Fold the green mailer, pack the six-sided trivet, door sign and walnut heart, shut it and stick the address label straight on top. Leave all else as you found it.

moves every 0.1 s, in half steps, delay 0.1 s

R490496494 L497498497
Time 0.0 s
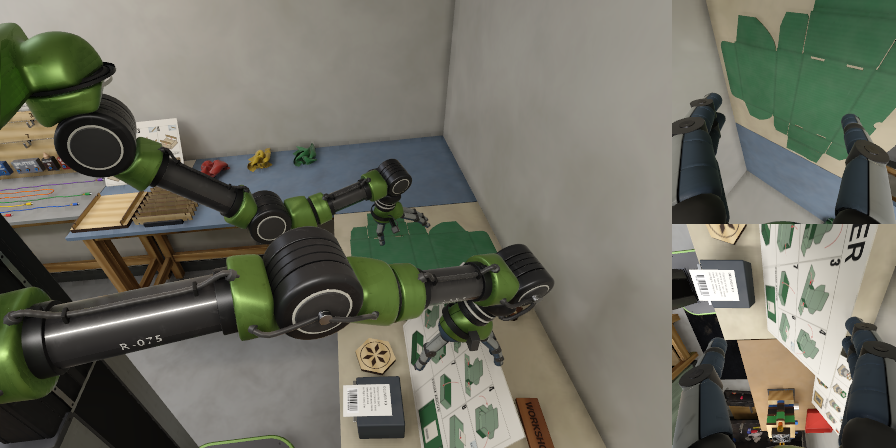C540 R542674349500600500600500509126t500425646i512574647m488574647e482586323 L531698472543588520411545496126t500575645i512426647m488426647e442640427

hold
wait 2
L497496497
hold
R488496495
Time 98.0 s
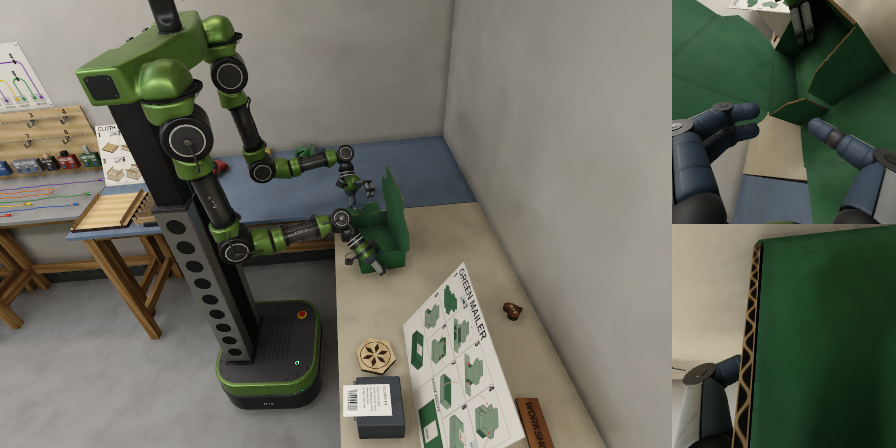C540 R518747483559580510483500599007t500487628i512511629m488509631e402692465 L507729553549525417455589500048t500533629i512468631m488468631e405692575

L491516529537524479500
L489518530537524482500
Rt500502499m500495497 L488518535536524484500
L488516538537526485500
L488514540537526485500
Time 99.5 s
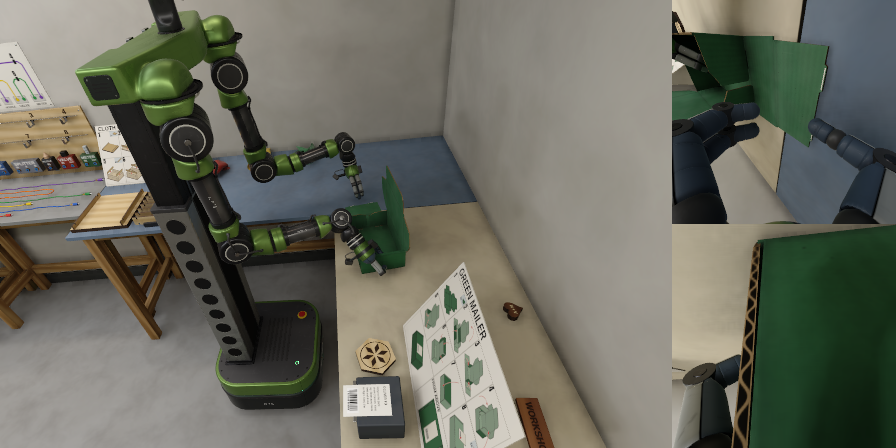C540 R518747483559580510483500599007t500487628i512511629m488509630e402692465 L500738576521570432498570571048t500533629i512468631m488468631e406692576

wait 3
L498498499
hold
hold
L498514499501500498500
L500528497
L501538496
L504538493
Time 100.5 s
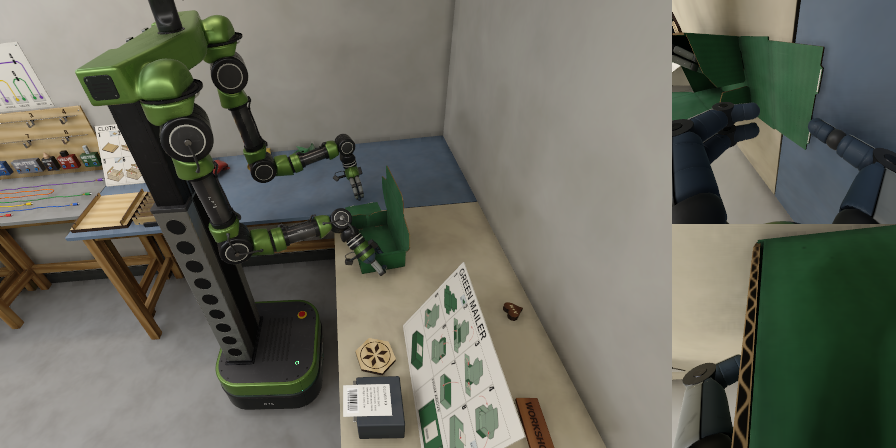C540 R518747483559580510483500599007t500487628i512511629m488509630e402692465 L500741575521570432498570572048t500533629i512468631m488468631e406692576

L503528487
L503514479
L503508473
L502504470t500503502
L501504477t500504502
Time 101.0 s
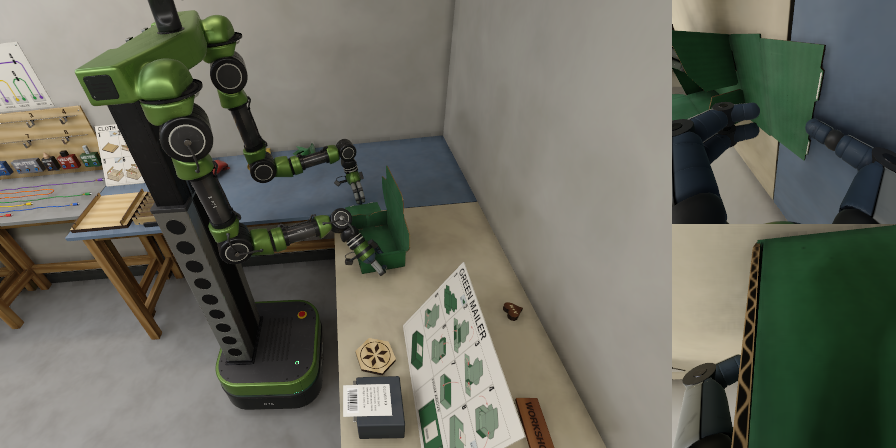C540 R518747483559580510483500599007t500487628i512511629m488509630e402692465 L501745573522571433498569572045t500530628i512468631m488468631e406692575

Lt500504503
Rm500496498 L499504486t500503503
L498500487t500503503
Rt500504499 L498494487
L498486487t500502503
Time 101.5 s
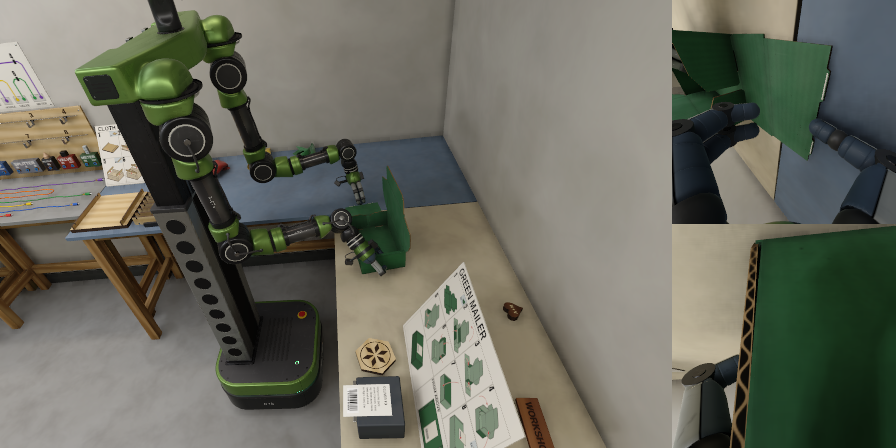C540 R518747483559580510483500599007t500486628i512511629m488508630e402692465 L501744572522572434498568573049t500534629i512468631m488468631e406692575

L501478487
L501472487t500497502
Rt500503499 L499468486t500494500
L499464483t500492499
L500462479t500490498
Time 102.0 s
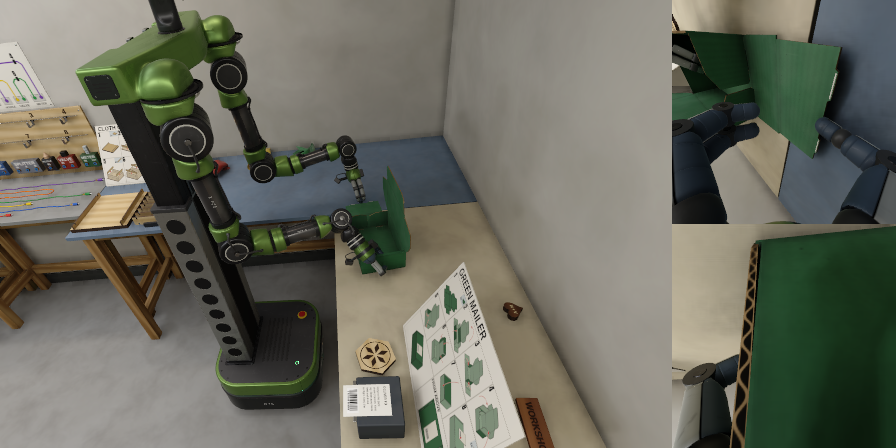C540 R518747483559580510483500599007t500486629i512511629m488508630e402692465 L501739570522571433498569573056t500541632i512468631m488468631e406692575

L503462473t500489497
L501474474t500488497
Lt500489498
Rt500504498 Lt500491499
hold
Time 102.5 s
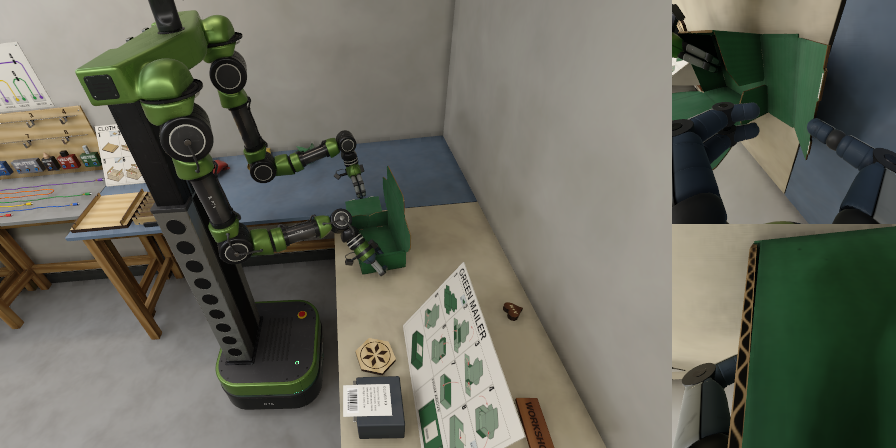C540 R518747483559580510483500599007t500486629i512511629m488508630e402692465 L502733568522571433498568573045t500531628i512468631m488468631e406692575

Rm500497499
Lt500500502
L495502490t500502502
L497494482t500504503
L500482473t500504503
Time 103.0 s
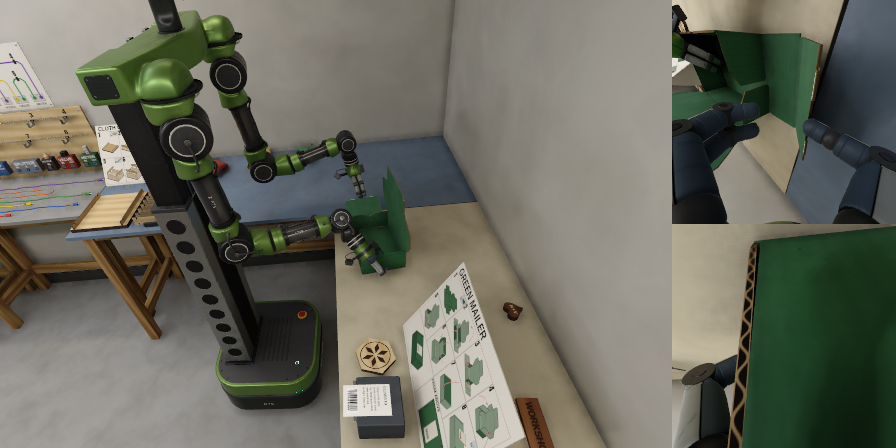C540 R518747483559580510483500599007t500486629i512511629m488508630e402692465 L502733568522571433498569572042t500527628i512468631m488468631e406692575

L502476462t500505503
L503476457
L500470473t500505502
L495466496
Rt500505498i500499500 L493484526497500497500
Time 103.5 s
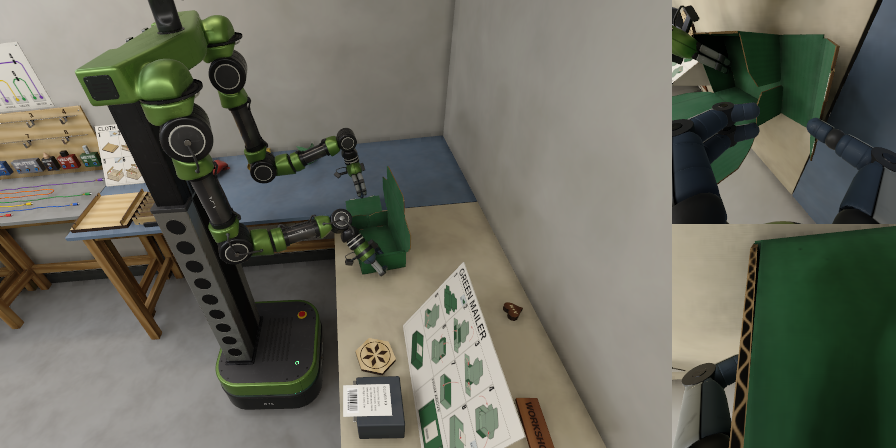C540 R518747483559580510483500599007t500486629i512511629m488508630e402692465 L503728562521571433498569572048t500533630i512468631m488468631e407692575

L489512549500500494500t500500499
Rt500504498 L487542558500500494500
L489558555500500494500t500499499
L493568539
L497572516498500499500
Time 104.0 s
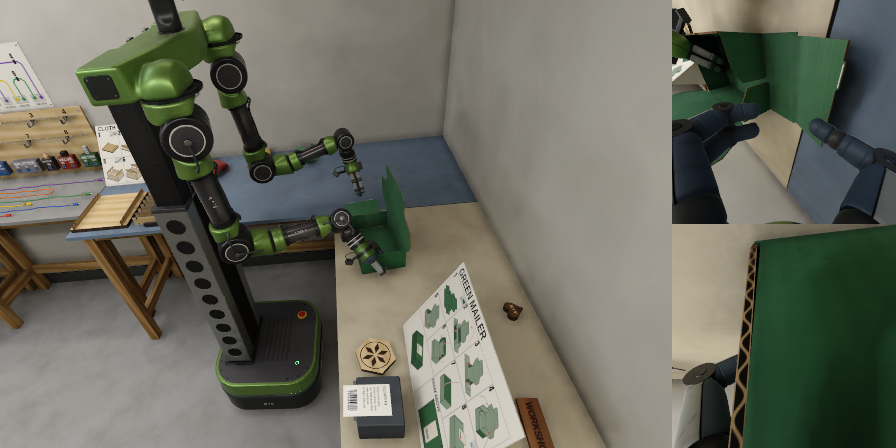C540 R518747483559580510483500599006t500486629i512511629m488509631e402692465 L501733572524570432500570572048t500533630i512468631m488468631e405692575

L500558482491502498500
L504534453480504496500
L504498447473506492500
L501470450468506488500
L500452452468508485500t500496501
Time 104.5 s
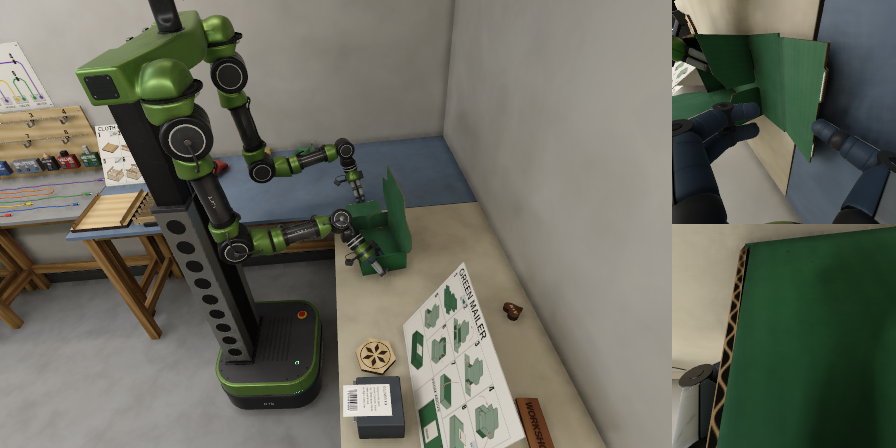C540 R518747482560580510483500599010t500481630i512511629m488506630e402692465 L501740569524562425504576564051t500536628i512468631m488468631e404692575

L500444452468508485500t500496502
L503440457474506488500t500498501
Rt500505498m500497499 L503438463481504491500
L503442460486504495500
Rm500496498 L504446456487504497500
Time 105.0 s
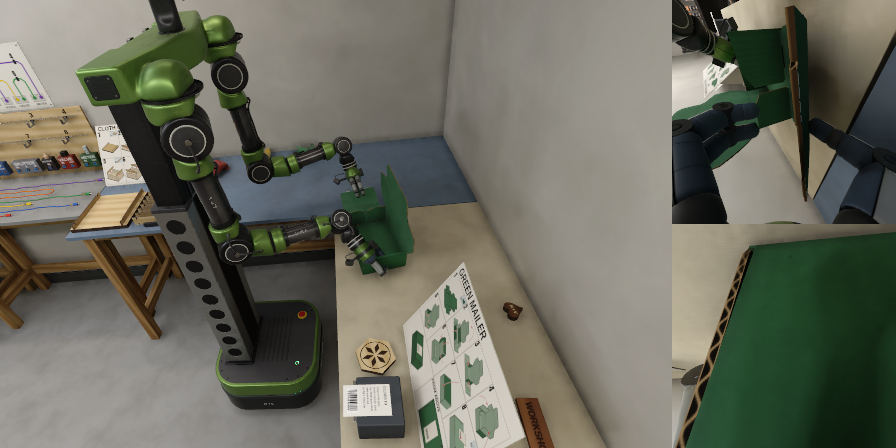C540 R519747483560579510484500599007t500485629i512511629m488507630e401692465 L502728559525545415513586550048t500533630i512468631m488468631e403692575

L505450451487502497500
L507454447487502497500
L506460442487504497500
L507468437486504498500
L507474434486504498500
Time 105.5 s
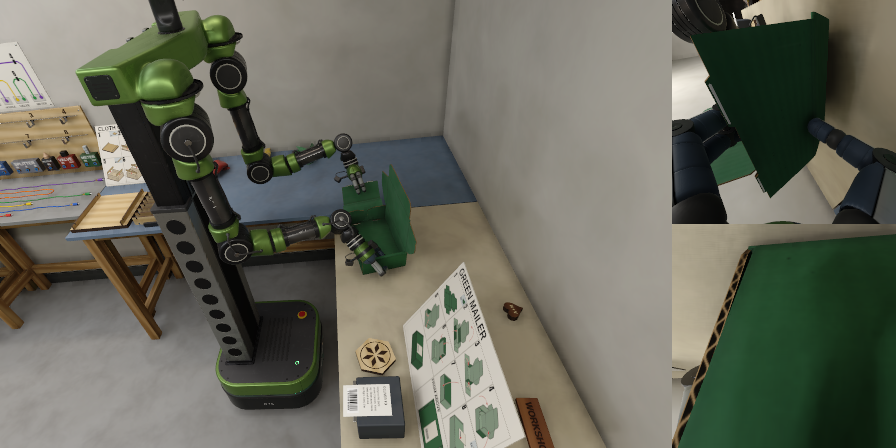C540 R519747483561579510483500599007t500485629i512510629m488507630e401692465 L504718549524537410516589542047t500533629i512468631m488468631e403692574

L507478440487504499500
L500488484496500499500
L493502539507498501500
L487520579514496502500t500501501
L483536595517496502500t500501500
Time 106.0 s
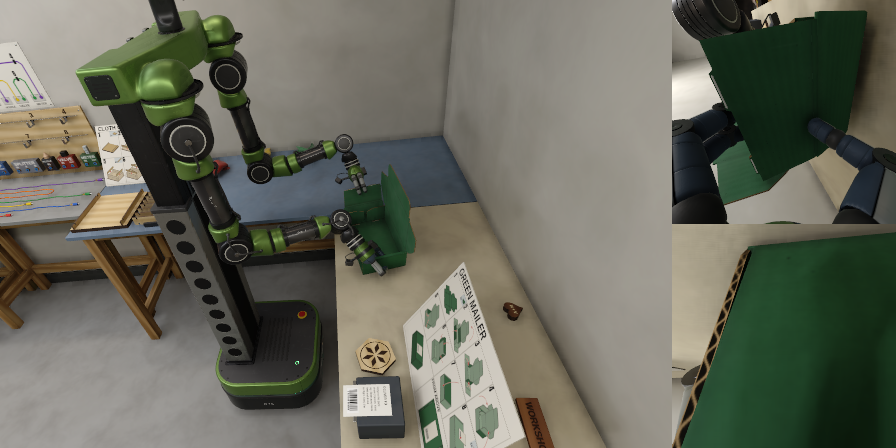C540 R519747483561579510483500599007t500485629i512510629m488508630e401692465 L504716545524535409517591539048t500533630i512468631m488468631e404692574

L482540599519496503500
L482534602520496504500
L483520605520494504500
L484508603521494503500
L486502576
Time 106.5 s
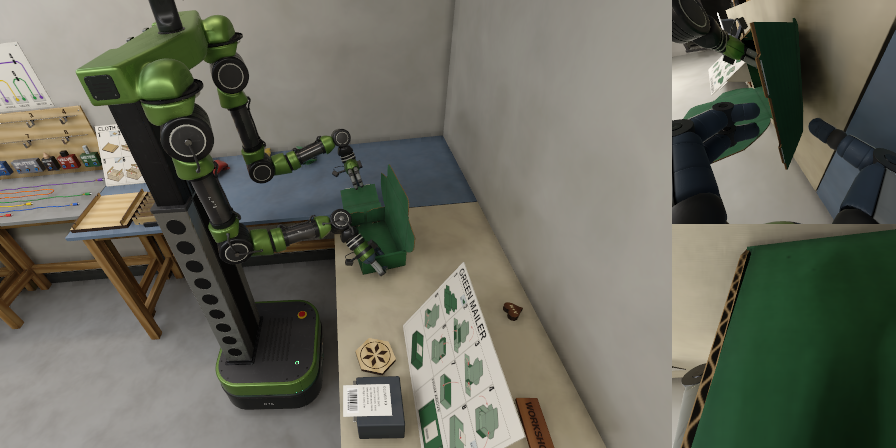C540 R519747483561579510484500599007t500485629i512510629m488508630e401692465 L501723566526547415513585551048t500534630i512468631m488468631e403692575

Rt500503499m500495497 L491500543510498501500
hold
hold
L498498499
hold
L495508496502498501500
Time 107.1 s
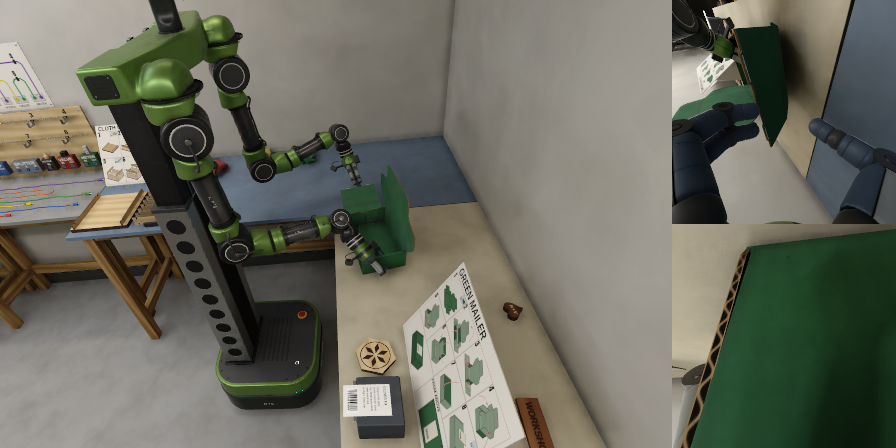C540 R519747483561579510484501599007t500485629i512510629m488508630e401692465 L500723574527552419512582556048t500534630i512468631m488468631e404692576

L489530491504492501500
L482552484509488502500
L479564482511484502500
L484558473507486501500
L494532458496492499500
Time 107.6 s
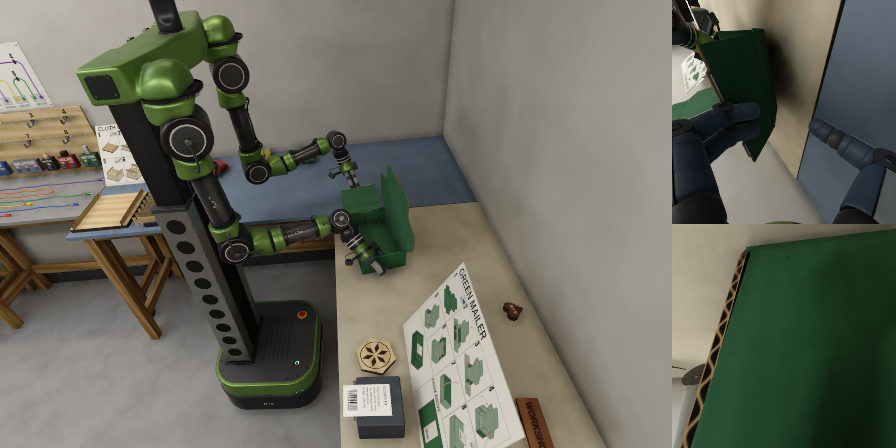C540 R518747483561579510484501599007t500485629i512510629m488508630e401692465 L498731572531556423507580560048t500534630i512468631m488468631e399692574

L508508443486500495500
L513494434480504493500
L515486431478506494500
L515482431478506494500
L517480432480506493500
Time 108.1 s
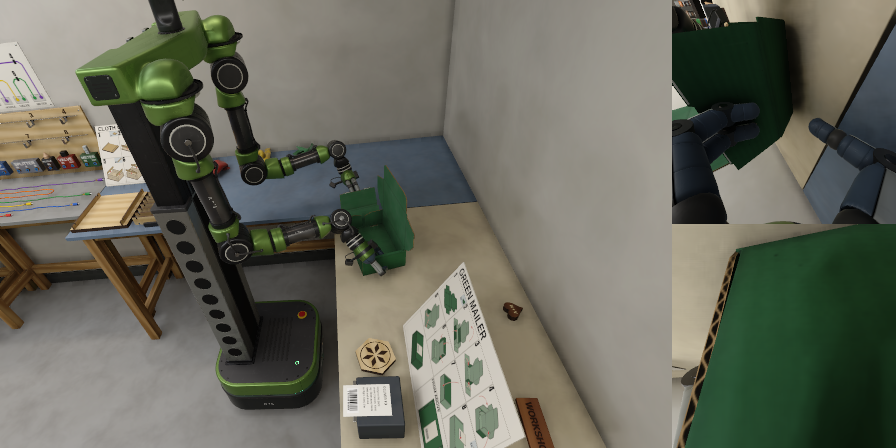C540 R518747483560579509484501599008t500484630i512510629m488508630e402692465 L500732560533546417509585551049t500534630i512468631m488468631e397692573

L517480432480504493500
L517480432484504494500
L514482432494500498500
L513484437508498499500
L509486444523494504500i500499500
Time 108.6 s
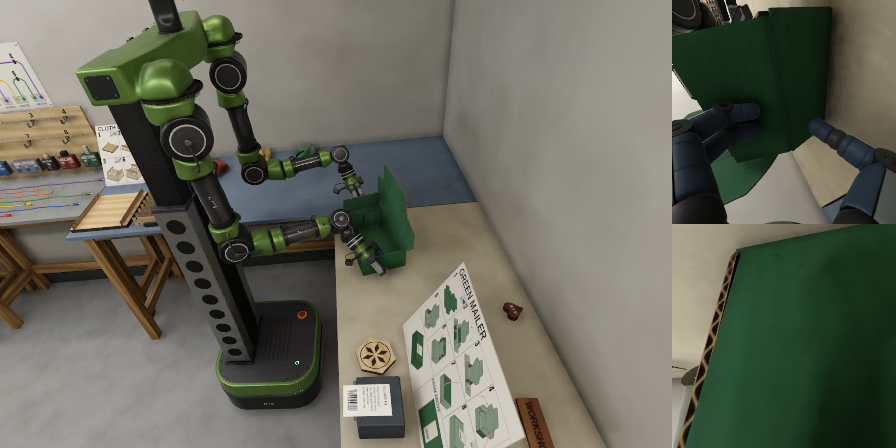C540 R518747483560579510484501599008t500484630i512510629m488508630e401692465 L503729546532536412514590542048t500534630i512469631m488468631e398692573

L507490453536490508500
L506494460540488509500
L508496464543488509500
L506498466542488510500i500498501
L505504467543488511500
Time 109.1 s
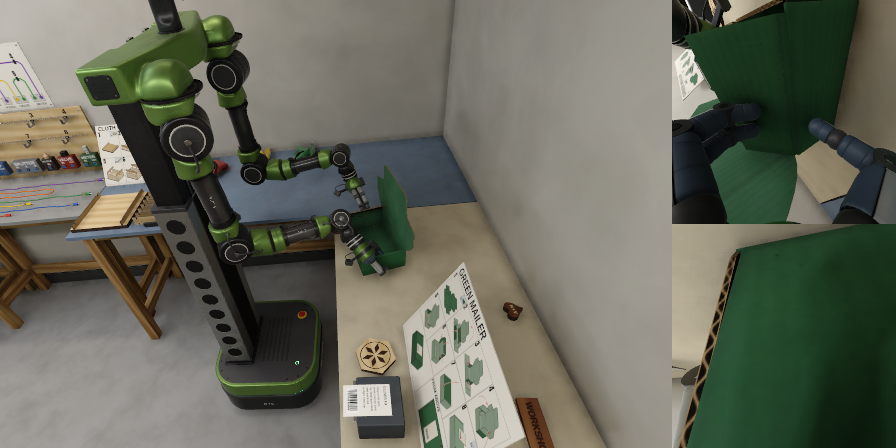C540 R518747483560579510484501599008t500484630i512510629m488508630e401692465 L505728537535559427505577564048t500534630i512469629m488468631e399692573

L503516473545488510500i500497502
Rm500494496 L502526480546488511500
L500530484546488511500t500499500i500497502
L499526486546488511500
L498524487546488511500
